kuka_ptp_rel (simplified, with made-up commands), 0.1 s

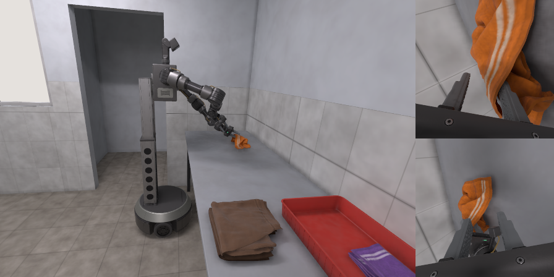R joints 72 30 -106 109 -39 -55 41, 553 -131 199, 62 16 -77, -74 -20 -64, 40. L joints 49 -4 -107 32 19 -35 -30, 723 28 90, 90 -8 -42, -31 57 -76, 46. Torso joints 934. Base. Camera 92 -1753 638, 18 94 -30, 98 -17 4

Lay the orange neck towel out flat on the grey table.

R: PTP_REL {A1 0.00, A2 -0.04, A3 0.01, A4 -0.01, A5 -0.06, A6 -0.02, A7 0.05}
